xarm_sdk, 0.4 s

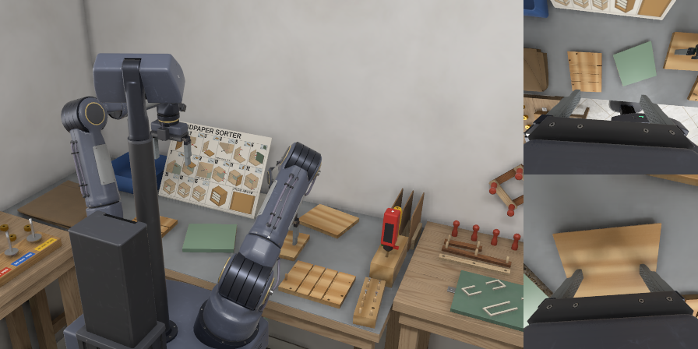R 545 -72 27, -1 0 -100, 2 -100 0, 105. L 442 263 294, 0 0 -100, 0 -100 0, 110. Base. Camera -900 -705 1019, 81 39 -43, 43 -90 0
right.set_servo_cartesian([545.4, -71.6, 26.9, 180.0, 0.3, 1.4])
right.set_gripper_position(809)
left.set_servo_cartesian([441.6, 262.8, 294.2, 180.0, 0.0, 0.0])
left.set_gripper_position(850)
base.move(0.0, 0.0, 0.0)

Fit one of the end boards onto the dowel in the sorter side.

right.set_servo_cartesian([547.1, -71.9, 29.3, 180.0, 0.2, 1.3])
right.set_gripper_position(810)
left.set_servo_cartesian([448.9, 248.4, 282.7, 178.3, -0.1, -4.0])
left.set_gripper_position(695)
base.move(0.1, 0.0, 0.0)
